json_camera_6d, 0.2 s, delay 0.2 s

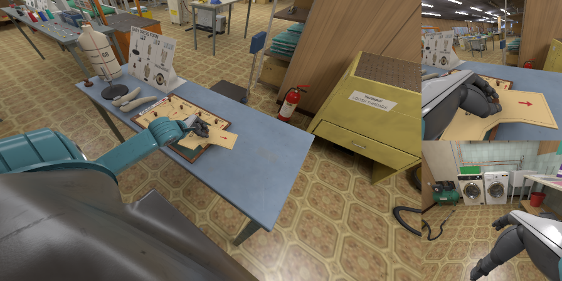R 386 370 312, 53 17 83, 54 68 -49, 96, tips 15 -12 123, 21 106 124, 4 106 125. L -21 -32 632, 59 42 69, 13 80 -59, 10, tips 16 -33 125, 22 -60 127, 4 -58 125. Base. Head 38 50. Camera 565, 0 -64 -77
{"right": {"position": [0.386, 0.370, 0.312], "rotation": [0.651, -0.710, -0.269, 0.542, 0.683, -0.490], "gripper": 0.096, "thumb": [0.015, -0.012, 0.123], "index": [0.021, 0.106, 0.124], "middle": [0.004, 0.106, 0.125]}, "left": {"position": [-0.021, -0.032, 0.632], "rotation": [0.799, -0.435, -0.415, 0.125, 0.795, -0.593], "gripper": 0.010, "thumb": [0.016, -0.033, 0.125], "index": [0.022, -0.060, 0.127], "middle": [0.004, -0.058, 0.125]}, "base": [0.000, 0.000, 0.000], "head": [0.657, 0.880]}

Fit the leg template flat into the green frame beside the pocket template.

{"right": {"position": [0.386, 0.370, 0.312], "rotation": [0.650, -0.710, -0.269, 0.543, 0.683, -0.490], "gripper": 0.096, "thumb": [0.015, -0.012, 0.123], "index": [0.021, 0.106, 0.124], "middle": [0.004, 0.106, 0.125]}, "left": {"position": [-0.044, -0.043, 0.645], "rotation": [0.673, -0.718, -0.177, 0.576, 0.659, -0.483], "gripper": 0.000, "thumb": [0.018, -0.041, 0.123], "index": [0.021, -0.053, 0.125], "middle": [0.004, -0.057, 0.125]}, "base": [0.000, 0.000, 0.000], "head": [0.657, 0.880]}
